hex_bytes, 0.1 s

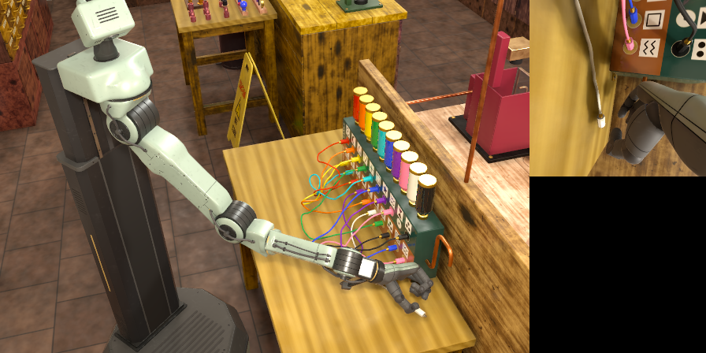R 363 1287 1049, 59 59 -55, 68 0 73, 14, tips 22 33 129, 23 80 131, 8 52 90, -14 49 80. Base. Camera 1331, -4 61 79, 100 6 0

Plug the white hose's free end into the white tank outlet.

803807805800800800E16800800800800800800800800800800800800800800800
